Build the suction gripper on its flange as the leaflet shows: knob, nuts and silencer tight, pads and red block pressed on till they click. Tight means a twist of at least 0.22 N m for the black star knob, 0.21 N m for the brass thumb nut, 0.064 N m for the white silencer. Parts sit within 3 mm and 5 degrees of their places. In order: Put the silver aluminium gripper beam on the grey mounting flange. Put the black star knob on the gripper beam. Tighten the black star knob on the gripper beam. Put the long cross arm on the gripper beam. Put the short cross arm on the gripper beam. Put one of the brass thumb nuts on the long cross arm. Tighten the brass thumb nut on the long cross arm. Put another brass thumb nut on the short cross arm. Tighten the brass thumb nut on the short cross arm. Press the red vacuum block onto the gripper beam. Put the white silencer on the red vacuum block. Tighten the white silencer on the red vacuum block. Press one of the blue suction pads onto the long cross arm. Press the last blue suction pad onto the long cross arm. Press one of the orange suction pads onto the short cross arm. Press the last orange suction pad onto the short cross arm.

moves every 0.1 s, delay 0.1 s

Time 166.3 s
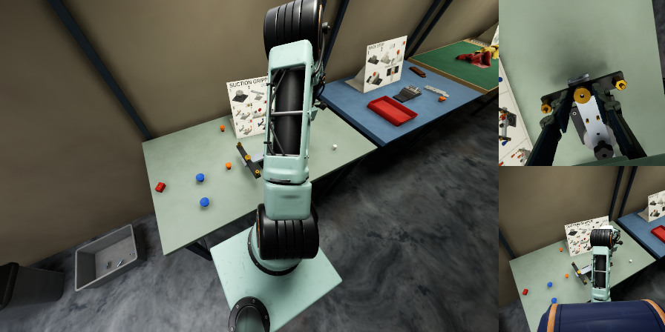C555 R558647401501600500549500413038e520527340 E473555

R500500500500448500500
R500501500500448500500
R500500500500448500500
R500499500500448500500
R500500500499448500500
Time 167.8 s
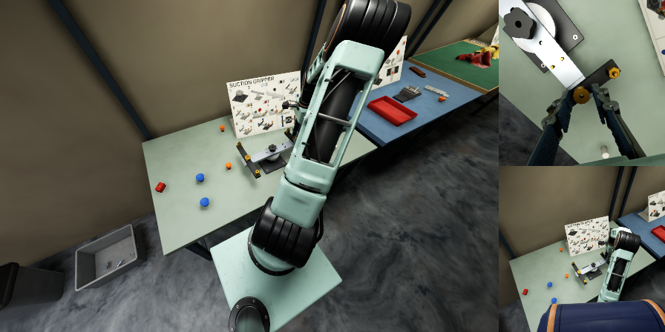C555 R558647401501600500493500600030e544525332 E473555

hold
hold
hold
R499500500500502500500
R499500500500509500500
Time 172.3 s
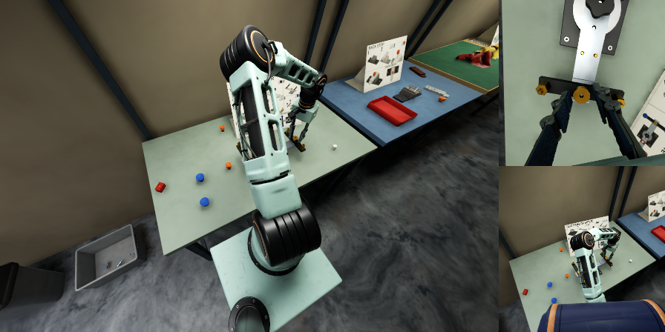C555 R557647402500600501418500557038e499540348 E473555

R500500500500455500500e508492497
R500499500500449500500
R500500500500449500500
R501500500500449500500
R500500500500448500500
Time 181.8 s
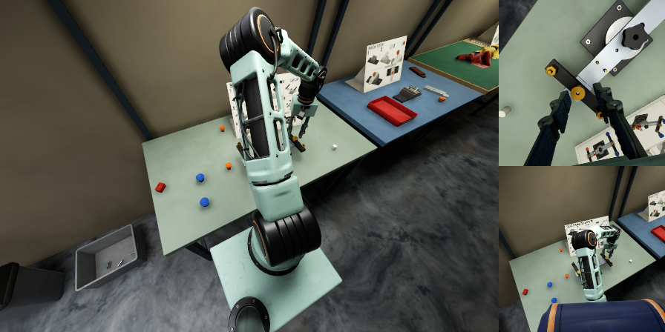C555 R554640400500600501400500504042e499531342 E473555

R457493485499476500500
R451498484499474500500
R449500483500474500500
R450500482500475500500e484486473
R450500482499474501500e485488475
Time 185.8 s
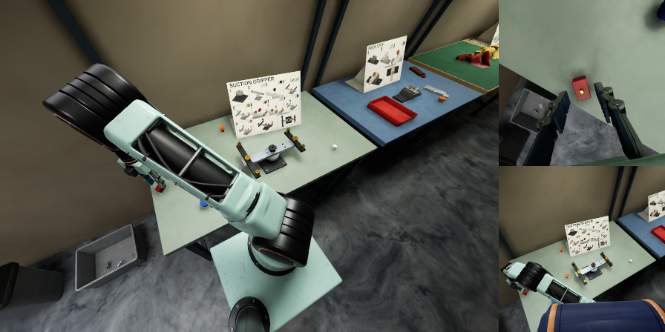C555 R394664344500600500597500474046e447538303 E473555

R500515500
R501511500
R500507500
R500504500
hold
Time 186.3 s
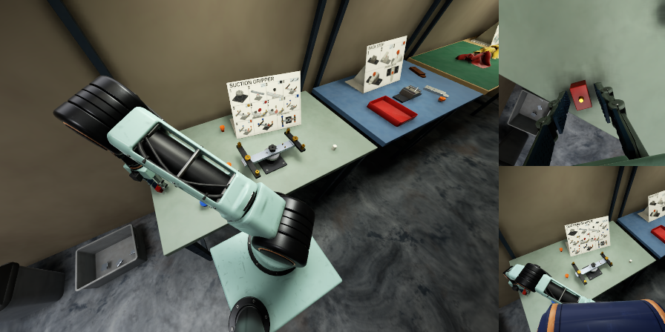C555 R394671344500600500597500474046e445542304 E473555

hold
R500500500501500500460
R500500500501500500460
R500500499500500500460
R500500500500500500464
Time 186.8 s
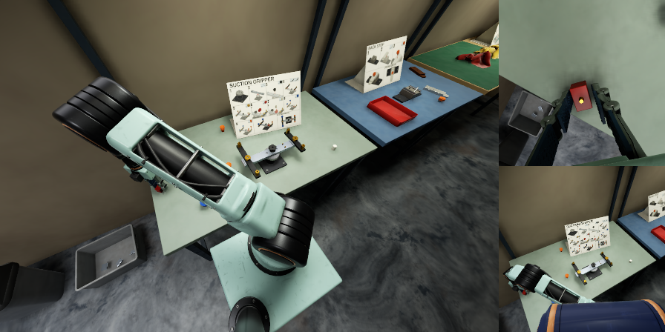C555 R394672344500600501597500474030e445542304 E473555

hold
hold
hold
hold
R505495501500499500500
R511489503500498500500
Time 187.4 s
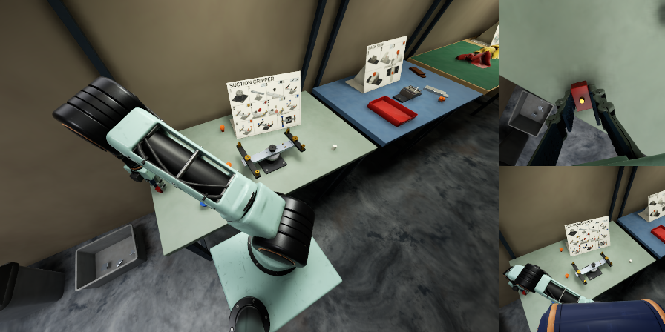C555 R394672344500600501597500474025e445542304 E473555

R520479507500496500500
R529470510499495500500
R540462514499494500500
R549458517500493499500
R552458517500493499500
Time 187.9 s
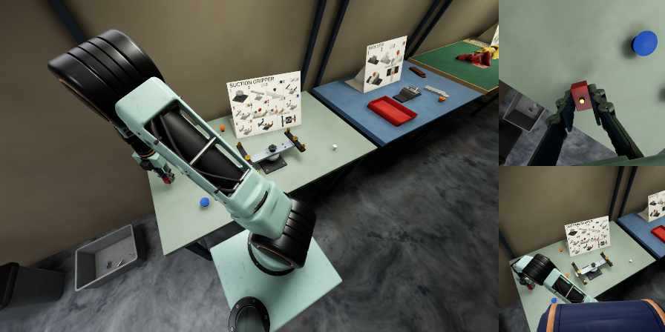C555 R410656349499600501599501483025e456529305 E473555

R554460518500493499500
R554467518499493499500
R555476518499493498500
R554486518500493498500
R553494518500493499500
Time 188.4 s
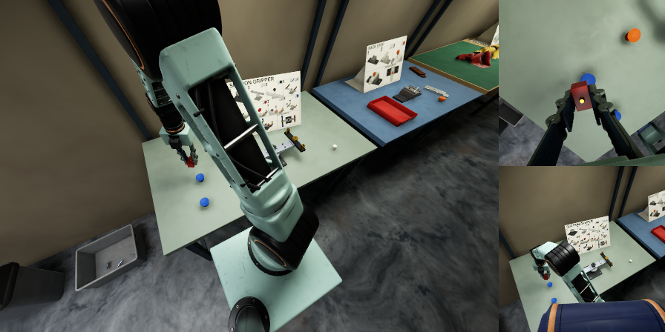C555 R440639359499600501600501497025e478512305 E473555

R553498518500493499500
R554500518500493499500
R554500518500493500500
R553500517500493500500
R554500518500492499500
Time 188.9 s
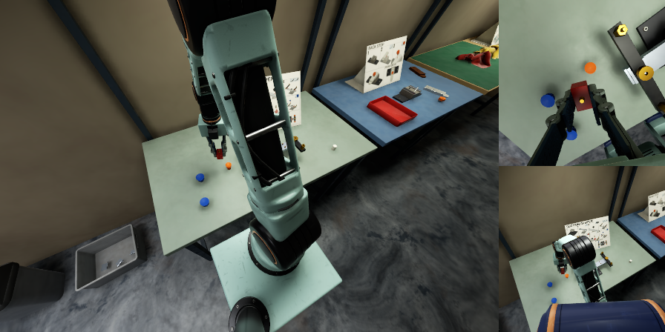C555 R470638369499600501599501510025e492508309 E473555

R554499518500492499500e516500508
R554499518500493499500
R554500518500493499500
R553500518500493500500
R552500518500493500500
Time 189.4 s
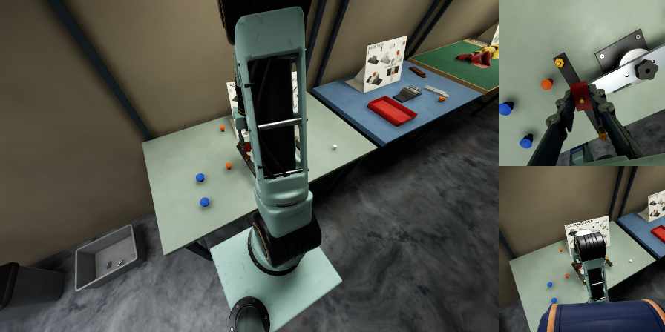C555 R500638379500600500597500525025e502508314 E473555

R553500517500493499500
R554500518501493499500
R552501517501493500500
R550503516500493500500
R543510515500493499500
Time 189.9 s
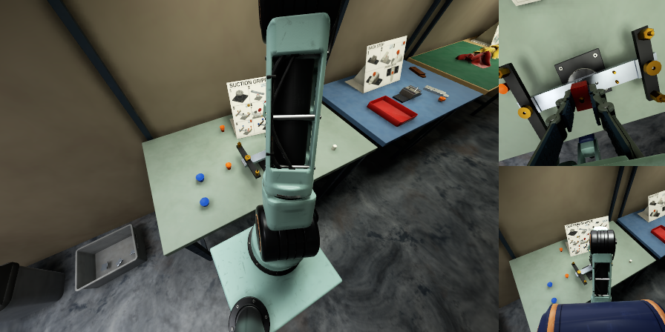C555 R529638389499600500593501538025e514511322 E473555

R535517512501494499500
R523516507501496499500
R513511504
R506506502
hold
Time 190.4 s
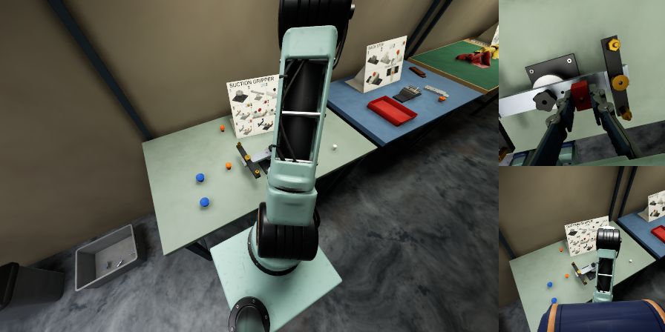C555 R544645393500600500589500545025e522517330 E473555

hold
hold
R500500500500499500500
R500501500
R499503500
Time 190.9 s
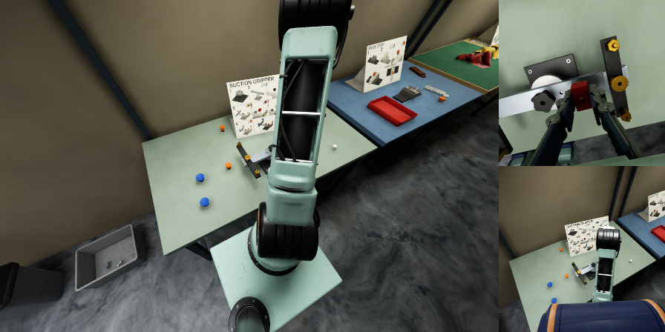C555 R544645393500600500589500545025e522518331 E473555

R499504500
R500504500
R500505500
R500505500
R500505500
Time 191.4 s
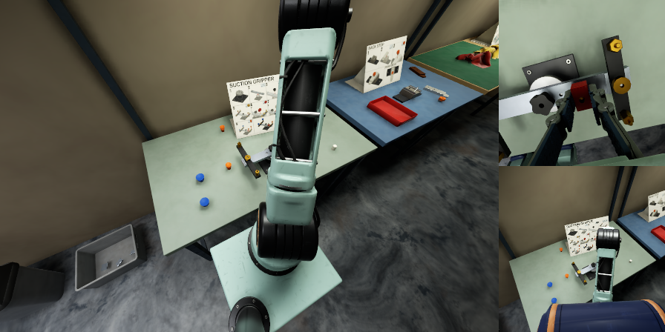C555 R544648394500600500589500546025e523519332 E473555

R500504500
R500503499
hold
hold
R500501499
R500503500
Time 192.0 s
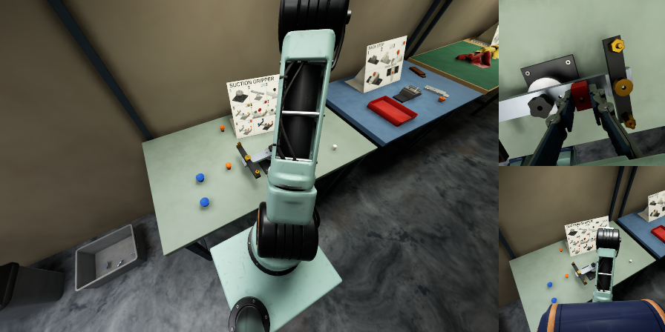C555 R544649394500600501589499546025e523519333 E473555

R500505500
R500506500
R500507499
R500509500
hold
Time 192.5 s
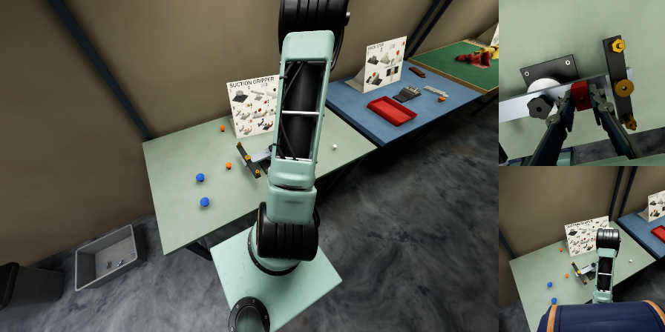C555 R544650394500600501589499546025e523520334 E473555

hold
R500505499
R500502499
R500499499
R500497499
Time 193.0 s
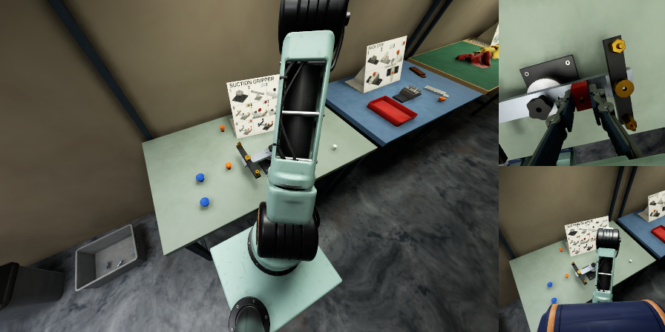C555 R544650394500600501589499546025e523520333 E473555

hold
hold
R500497499500500500515
hold
hold
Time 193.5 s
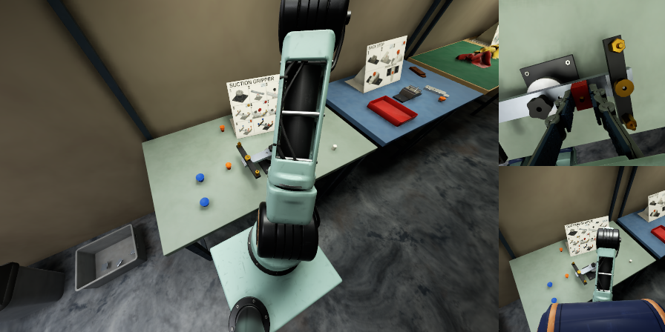C555 R544650393500600501589499546027e523520333 E473555

hold
R500498501
R500494500
R501488500
R502481501
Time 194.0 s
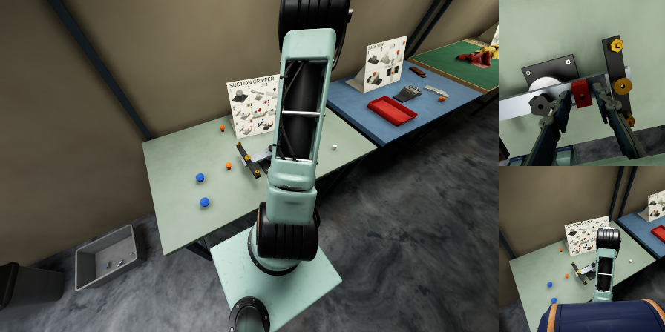C555 R544648394500600501589499546040e523519332 E473555

R506477504499499500500
R512478508499498500500
R520485511500497500500
R528492515500496500500
R535499520500496500500
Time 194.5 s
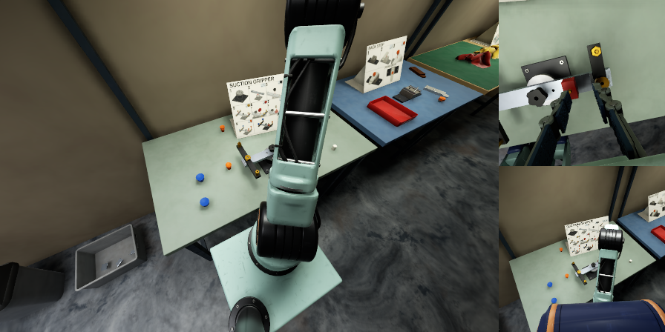C555 R549638397500600501588499548040e525517329 E473555

R541503524500495500500
R544509525500495500500
R544516525500495500500
R543525525501495500500
R541532523501495499500
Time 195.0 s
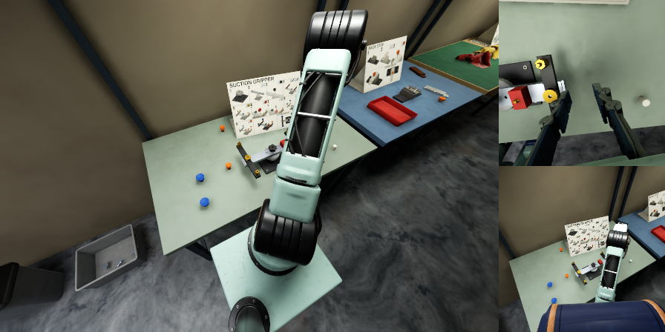C555 R571641409500600499583501556040e537530340 E473555

R536533520501496499500
R529530517501496500500
R520523512501497500500
R514515508501498499500
R507507505
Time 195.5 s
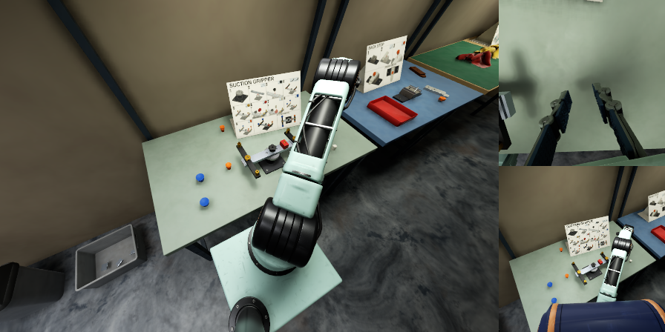C555 R590657419500600499578501563040e550552349 E473555

hold
hold
hold
B498498500
B489492500
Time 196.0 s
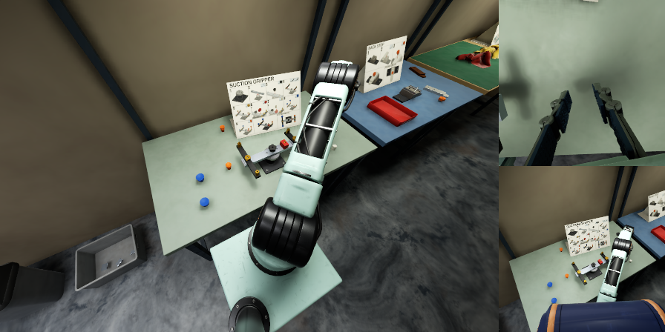C555 R591659420501600500578500563040e551554350 E473555

B478483500
B468476500
B462472499
B462472499
B466474500
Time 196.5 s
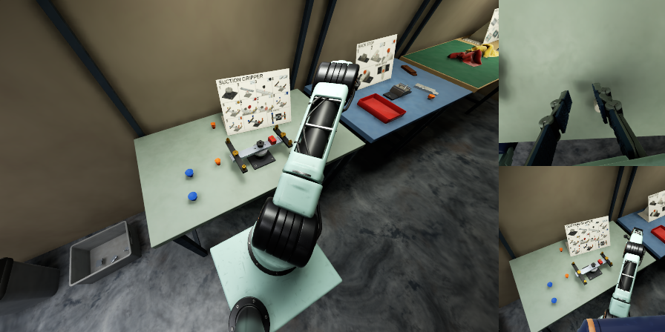C555 R591658420501600500578500563040e548554351 E473555

B474480500
B484488500
hold
hold
hold
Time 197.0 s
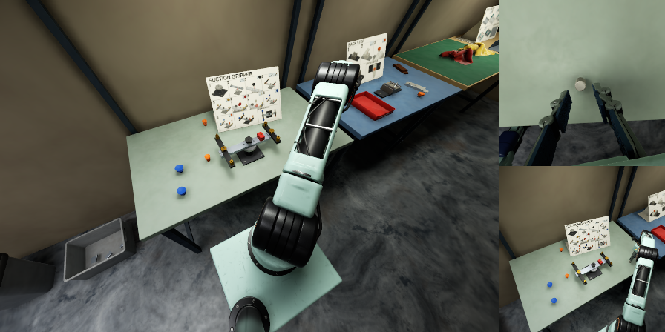C555 R591658420500600500578500563040e551554350 E473555

hold
hold
hold
R500503500
R500506500
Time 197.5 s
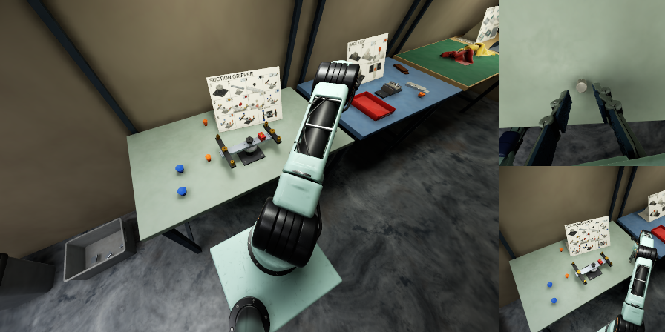C555 R591659420501600500578500563040e551554350 E473555

R500511499
R500515499
R500518500
R500517500
R500514500
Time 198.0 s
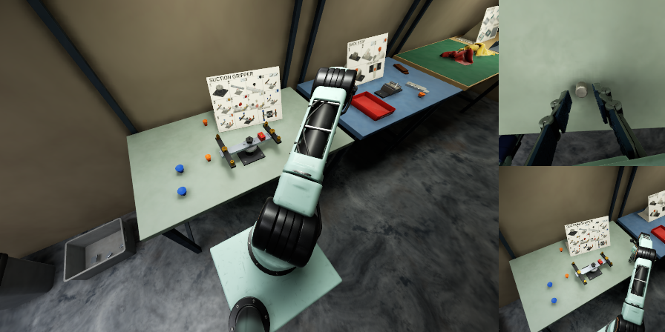C555 R591666420500600499578500563040e552558351 E473555

R500510500
R500506500
R500503500
hold
hold
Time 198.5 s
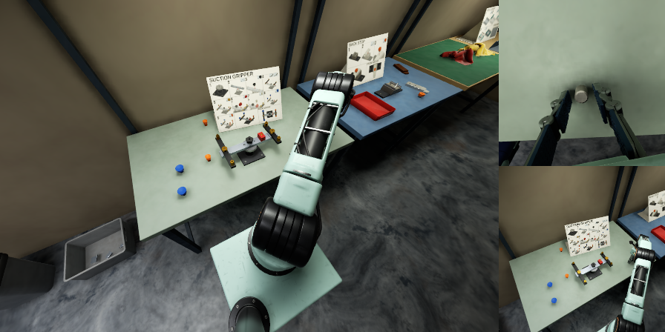C555 R591670420501600500578500563040e552561352 E473555

R499500500500500500460
hold
R500500500
hold
hold
hold
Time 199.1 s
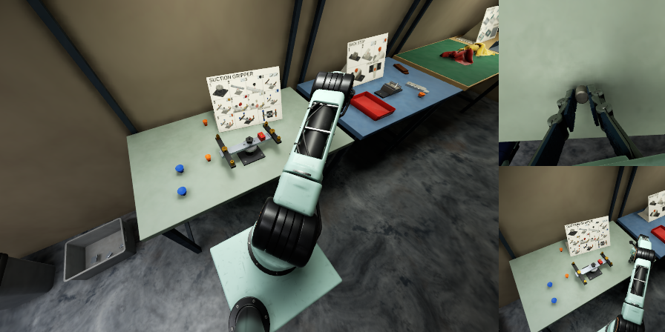C555 R591670420501600500578500563021e552561352 E473555

hold
hold
R496496499500495500500
R490491498500489500500
R480481497500481500500
R471473495500472500500
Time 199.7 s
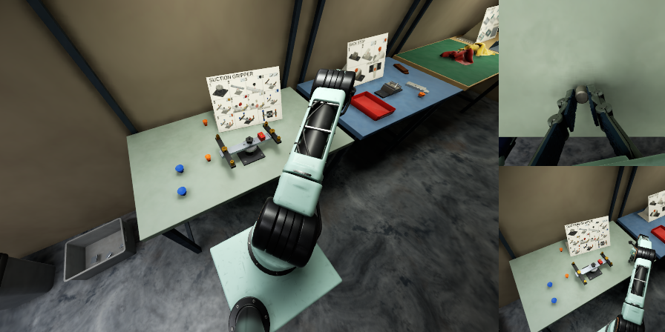C555 R589668420501600500572500569020e551558351 E473555

R462465493500464500500
R454461492499459500500
R449459491499457500500
R447460491499456500500
R447465490499456501500
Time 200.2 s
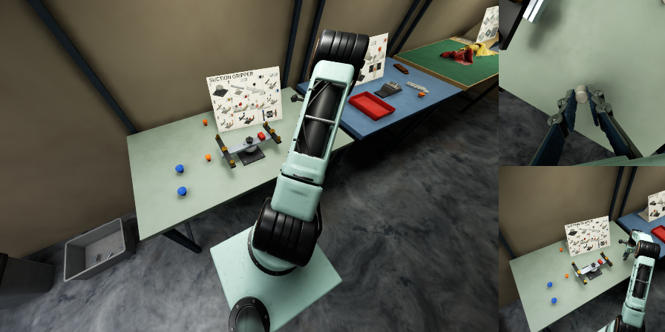C555 R567650416502600501512499599020e543536343 E473555

R446472491498456501500
R446482491499456500500
R447491491499457500500
R449497491499457501500
R452499492499457501500
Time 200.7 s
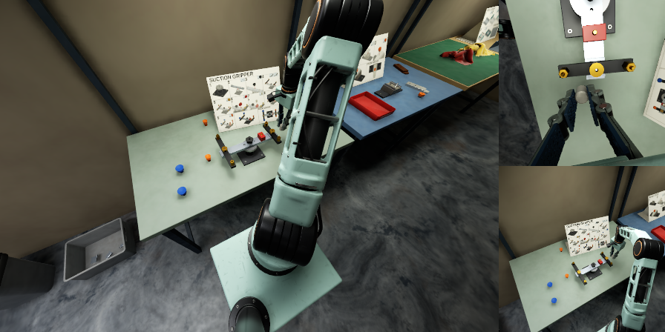C555 R541637411502600501440500580020e534523334 E473555

R460500493500462500500
R467501494500468500500
R478503496500478501500
R487505498499487501500
R494504499500494501500
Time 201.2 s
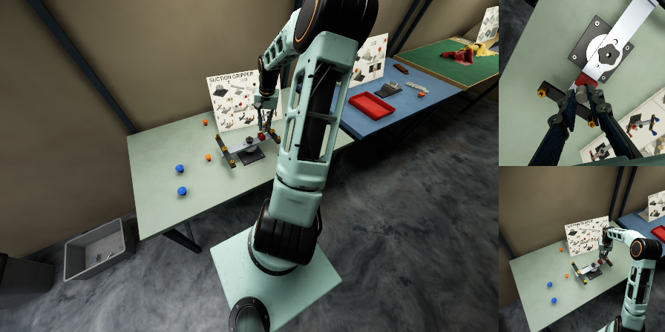C555 R518637407502600501402502519020e531521333 E473555

hold
R500500500500500500500
hold
hold
hold
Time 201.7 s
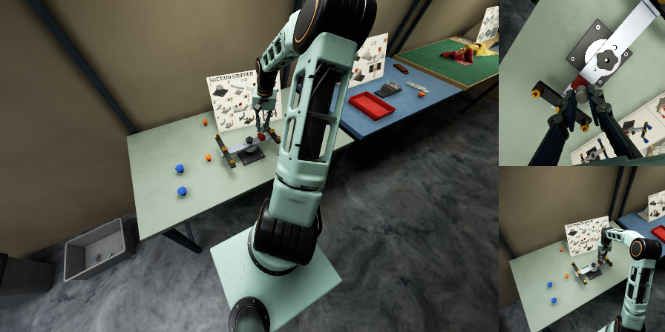C555 R516638407501600500401501514020e531522334 E473555

R500501500
R500503500
R500505500
R500505500
R500505500
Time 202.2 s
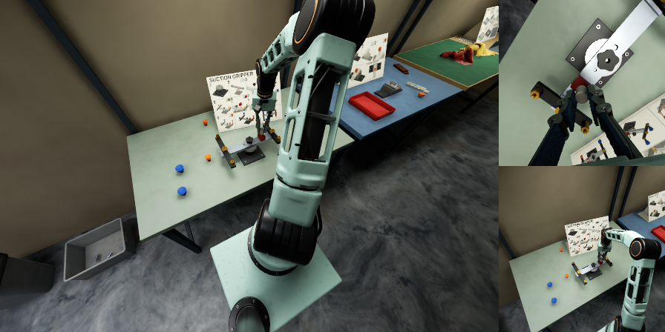C555 R516640407501600500401501514020e531522334 E473555

R500505500
R500505500
R500505500
R500503500
hold
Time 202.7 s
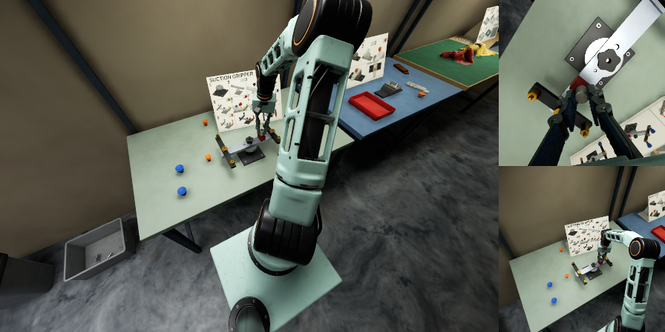C555 R516642407501600500401501514020e532523336 E473555

hold
R500502499500509500508
R500501499500520500500
R500501499500534500500
R500501499500546500500
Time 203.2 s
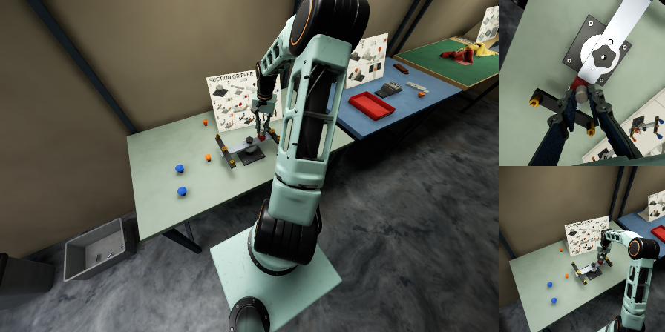C555 R516642407501600501406501534021e530523335 E473555

R500501499500551500500
R500501499500552500500
R500501499499552500500
R500501499499553500500
R500501499500553499500e480500500
